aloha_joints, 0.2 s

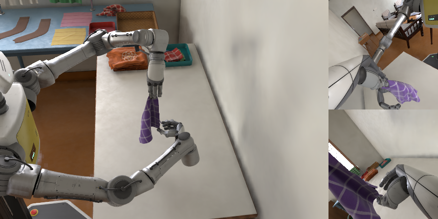R joints 68 18 -47 53 132 -65 2, 668 127 174, -73 62 -28, 65 76 0, 26, tips 15 30 134, 25 72 136, 6 72 136, -11 72 131. L joints 84 55 -46 92 121 -87 -36, 624 131 372, 0 0 -100, 16 99 0, 0, tips 18 -46 135, 22 -58 137, 6 -53 135, -11 -51 131. Torso joints 673. Base. Camera 498 -952 1288, 12 73 -68, 99 -14 2
[1.462, 0.957, -0.796, 1.610, 2.106, -1.520, -0.636, 0.00, 0.018, -0.046, 0.135, 0.022, -0.058, 0.137, 0.006, -0.053, 0.135, -0.011, -0.051, 0.131, 1.180, 0.323, -0.816, 0.918, 2.303, -1.134, 0.034, 0.25, 0.015, 0.030, 0.134, 0.025, 0.072, 0.136, 0.006, 0.072, 0.136, -0.011, 0.072, 0.131, 0.673, 0.000, 0.000, 0.000]

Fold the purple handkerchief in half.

[1.462, 0.957, -0.797, 1.610, 2.106, -1.520, -0.636, 0.00, 0.021, -0.073, 0.124, 0.021, -0.040, 0.130, 0.006, -0.046, 0.131, -0.011, -0.051, 0.131, 1.160, 0.335, -0.834, 0.997, 2.294, -1.080, 0.067, 0.25, 0.015, 0.030, 0.134, 0.025, 0.072, 0.136, 0.006, 0.072, 0.136, -0.011, 0.072, 0.131, 0.673, 0.000, 0.000, 0.000]
